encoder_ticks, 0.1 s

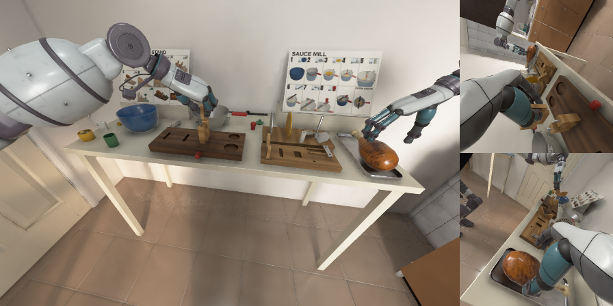R joints 141 71 -96 73 129 -89 -76, 723 -551 123, 1 0 -100, 16 99 0, 99, tips 22 -2 153, 33 117 154, 9 118 155. L joints 119 49 -62 105 96 -61 -58, 794 96 193, 61 -12 -78, 18 98 -1, 7, tips 21 -44 153, 34 -71 154, 10 -71 154. Torso joints 280. Base. Head 0 36. Camera 265 0 394, 80 0 -59, 0 -100 0
3647,2855,951,2884,3512,1036,1184,99,22,-2,153,33,117,154,9,118,155,3400,2602,1338,3248,3141,1350,1385,7,21,-44,153,34,-71,154,10,-71,154,280,0,0,2048,2048,2463

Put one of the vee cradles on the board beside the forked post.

3647,2855,950,2884,3511,1037,1184,99,22,-2,153,33,117,154,9,118,155,3395,2648,1351,3209,3195,1330,1302,0,23,-59,148,32,-63,151,8,-64,151,280,0,0,2048,2048,2463
